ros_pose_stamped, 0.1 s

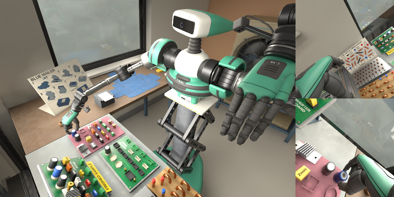R 611 -385 39, 0 0 -100, 100 1 0, 17, tips 15 24 124, 15 68 126, 7 44 74, -9 40 66, -22 39 60. L 439 388 539, 0 0 -100, -100 0 0, 96, tips 15 12 123, 21 -106 124, 4 -106 125, -13 -107 122, -28 -104 102. Base. Camera 775 449 783, -56 -60 -57, -73 69 0
right_pose: {position: {x: 0.6114, y: -0.3849, z: 0.0386}, orientation: {x: -0.703, y: -0.711, z: 0.000, w: 0.002}}
right_gripper: {position: 0.0167}
right_thumb: {thumb_x: 0.0152, thumb_y: 0.0242, thumb_z: 0.1245}
right_index: {index_x: 0.0151, index_y: 0.0680, index_z: 0.1259}
right_middle: {middle_x: 0.0065, middle_y: 0.0437, middle_z: 0.0739}
right_ring: {ring_x: -0.0095, ring_y: 0.0399, ring_z: 0.0656}
right_little: {little_x: -0.0216, little_y: 0.0386, little_z: 0.0597}
left_pose: {position: {x: 0.4387, y: 0.3877, z: 0.5390}, orientation: {x: 0.707, y: -0.707, z: 0.000, w: 0.000}}
left_gripper: {position: 0.0960}
left_thumb: {thumb_x: 0.0151, thumb_y: 0.0120, thumb_z: 0.1231}
left_index: {index_x: 0.0211, index_y: -0.1057, index_z: 0.1242}
left_middle: {middle_x: 0.0040, middle_y: -0.1062, middle_z: 0.1253}
left_ring: {ring_x: -0.0125, ring_y: -0.1069, ring_z: 0.1215}
left_little: {little_x: -0.0281, little_y: -0.1044, little_z: 0.1022}
base: {forward: 0.0000, left: 0.0000, turn_left: 0.000}

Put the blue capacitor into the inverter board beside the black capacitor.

right_pose: {position: {x: 0.6114, y: -0.3850, z: 0.0387}, orientation: {x: -0.703, y: -0.711, z: 0.001, w: 0.002}}
right_gripper: {position: 0.0113}
right_thumb: {thumb_x: 0.0152, thumb_y: 0.0269, thumb_z: 0.1245}
right_index: {index_x: 0.0150, index_y: 0.0635, index_z: 0.1259}
right_middle: {middle_x: 0.0064, middle_y: 0.0439, middle_z: 0.0737}
right_ring: {ring_x: -0.0095, ring_y: 0.0400, ring_z: 0.0651}
right_little: {little_x: -0.0214, little_y: 0.0393, little_z: 0.0589}
left_pose: {position: {x: 0.4386, y: 0.3877, z: 0.5390}, orientation: {x: 0.707, y: -0.707, z: 0.000, w: 0.000}}
base: {forward: -0.0001, left: 0.0000, turn_left: 0.000}
